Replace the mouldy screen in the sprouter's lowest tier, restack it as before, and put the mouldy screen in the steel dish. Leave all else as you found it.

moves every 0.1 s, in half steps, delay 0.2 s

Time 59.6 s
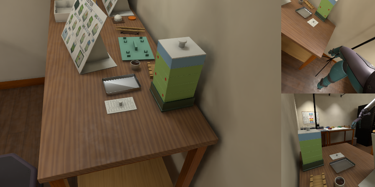C542 R401605323500600500596500526096t515488623i521606624m504606625r487607622l472604602e320490339

hold
R498500500 B503501500
B509503500
R500500502 B519506500
B530509500
B540513500
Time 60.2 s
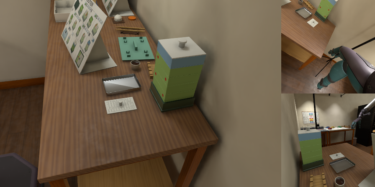C542 R403605324500600500596500526096t515488623i521606624m504606625r487607622l472604602e321490340

B547515501
B554518501
B560519501
B565521500
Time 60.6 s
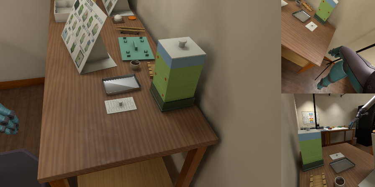C542 R418605334500600500596500527096t515488623i521606624m504606625r487607622l472604602e335490348

B567521500
B569522500
B569522501
B568521501
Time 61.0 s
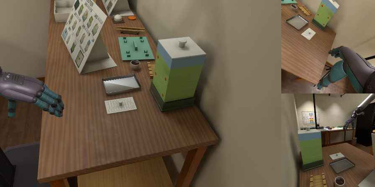C542 R441605350500600500596500527096t515488623i521606624m504606625r487607622l472604602e357490363

B565520501
B560519500
B554518500
B547515500
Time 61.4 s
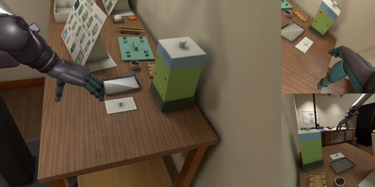C542 R466605366500600500596500527096t515488623i521606624m504606625r487607622l472604602e382490379

B539512501
B530509501
B520507500
B510504500
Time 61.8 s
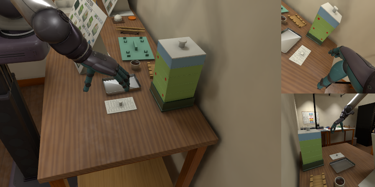C542 R482605377500600500596500527096t515488623i521606624m504606625r487607622l472604602e399490391

hold
hold
hold
hold
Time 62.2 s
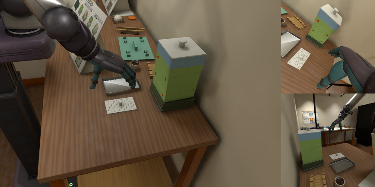C542 R485605379500600500596500527096t515488623i521606624m504606625r487607622l472604602e404490394

hold
hold
hold
hold
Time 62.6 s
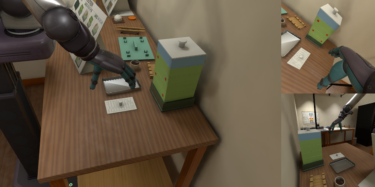C542 R485605379500600500596500527096t515488623i521606624m504606625r487607622l472604602e404490394

hold
Ri501500500r500487501l500497502
Ri502500500m501500500r500460494l502476507
Rm502500500r502439468l506444494
Ri502500500m502500500r503449451l507439465
Rr502475452l504461454
Rr501495474l502490464
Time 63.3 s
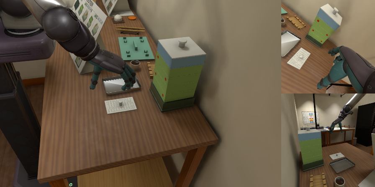C542 R485605379500600500596500527096t515488623i523605624m505606625r487565614l474577609e404490394

Rl500501488
Rt500502501i500497501m500498500r500500498l501501495
R508492508500504500500t500512501i500485501m500488500r500500499
R523482517500510500500
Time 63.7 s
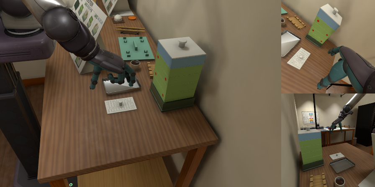C542 R485605379500600500596500527096t515488623i524605624m506606625r490540567l478538562e404490394

R544466532500522500500t500513501i500489500m500488500
R566454545500532500500t500512500i500490500m500488500
R583442556500540500500t500513500i500489500m500488500
R591436562500544500500t500511500i500489500m500488500
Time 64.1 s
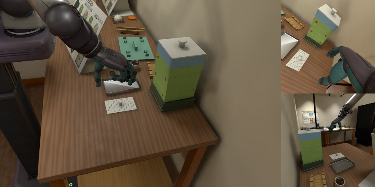C542 R488603380500600500597500523077t515500624i524590626m506594625r490540566l479539560e406489396

R595430566500546500500t500511500i500491500m500488500
R595426568500546498500t500503500m500495500e543476604
R595426570500546498500t500502500m500495500e536482596
R593426570500546498500t500503500e532488583
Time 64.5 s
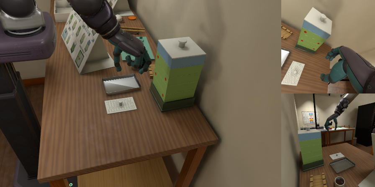C542 R501594389499600500600501501049t515514625i524578626m506579625r490540566l479539560e413484410

R593430570500546498500t500504499i500497499m500497499r500500499l500500499e533494573
R595434570498546498500t501514497i499492498m500493498r500500497l500500498e539500566
R599444570498548498500t500501500i500501500m501500500r500501500l500500499
R603454571498548498500i500503501m500502501r500500501
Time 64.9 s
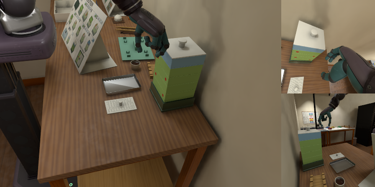C542 R515583399499600501597501478041t515518624i524574626m506574625r490540566l479539560e419481424

R607468571500548498500l500500501
R607482569500546498500i500501500
R597492562500542498500
R576500551498534498500
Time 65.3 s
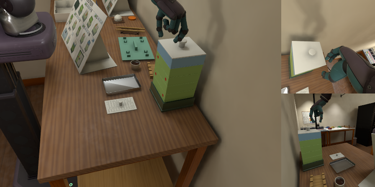C542 R531576410499600500589501455039t515520624i524574626m506574625r490540566l479539559e428483433

R552500536498524498500
R527500521
hold
R502500502
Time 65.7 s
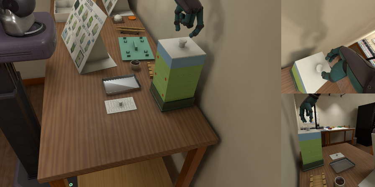C542 R545575418500600500578500438040t515519624i524574625m506574625r490540566l478539560e440488440

hold
hold
hold
hold
hold
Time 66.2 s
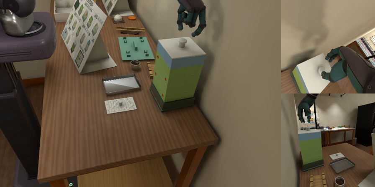C542 R546575420500600500577500436040t515519624i524574625m506574625r490540566l478539560e441489441

R496498498
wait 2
R490514498t500506500i500495500m500495500
R486530497
R482546497i500495500m500495500
R484556497t500504500i500495500m500495500
R486556499t500504500i500495500m500495500
R492550498t500504500i500495500m500495500
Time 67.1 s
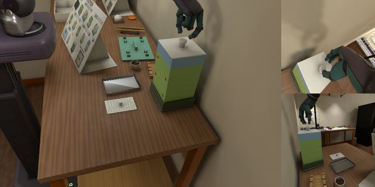C542 R545579419500600500577500436030t515525624i524569625m506570625r490540566l478539560e442489442

R496534500t500499500i500495500m500495500
Rt500502500i500498500m500499500
Rt501508498i499496499m500497498r500500499l501500499
Rt501516496i499494498m500494497r500500497l501500497
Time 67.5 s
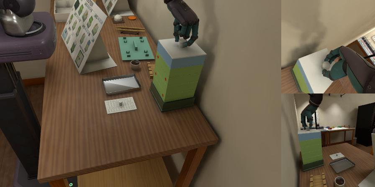C542 R543587419500600500577500436024t515526625i524565626m506565626r490540566l478539560e444490443

Rt501518495i499492498m500492497
Rt500510497i499494498m500496499r500500497
R498498498r500500497l501501497
Rm500496499
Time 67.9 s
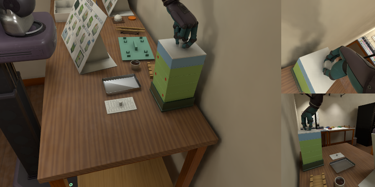C542 R543588419500600500577500436015t515532624i524562625m506561624r490540564l479539557e444491443

R498496498t501510497r500500497
R498480498i499494498r500500497l500500498
R496464496t501511497m500496498l500500498
R492458490502504500500m500495498r500501497l500500498
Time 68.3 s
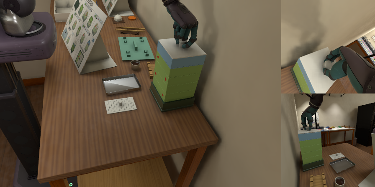C542 R544588419500600500577499436015t515531624i523562625m506561625r490540561l479540555e444491443

R485460479500512500500t501511497i499493498l500501498
R470464455500524500500
R459466434500534500500t501512497r500501499l500501499
R446464414500542500500t501513497i499492498m500494498l500501499
